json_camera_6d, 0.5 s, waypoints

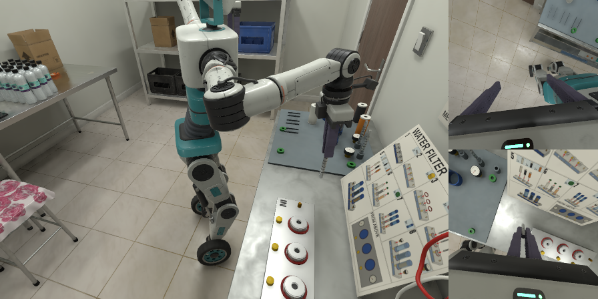R 309 5 699, 13 80 58, -6 59 -80, 10. L 47 -572 1206, 3 81 59, 20 58 -79, 128. Base. Camera 633, -3 -80 -59
{"right": {"position": [0.309, 0.005, 0.699], "rotation": [0.989, -0.073, -0.128, -0.060, 0.592, -0.804], "gripper": 0.010}, "left": {"position": [0.047, -0.572, 1.206], "rotation": [0.979, -0.146, 0.146, 0.204, 0.575, -0.792], "gripper": 0.128}, "base": [0.000, 0.000, 0.000]}

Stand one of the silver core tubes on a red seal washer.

{"right": {"position": [0.200, 0.109, 0.574], "rotation": [0.990, -0.078, -0.119, -0.050, 0.593, -0.803], "gripper": 0.000}, "left": {"position": [0.047, -0.572, 1.206], "rotation": [0.979, -0.146, 0.145, 0.204, 0.576, -0.792], "gripper": 0.128}, "base": [0.000, 0.000, 0.000]}
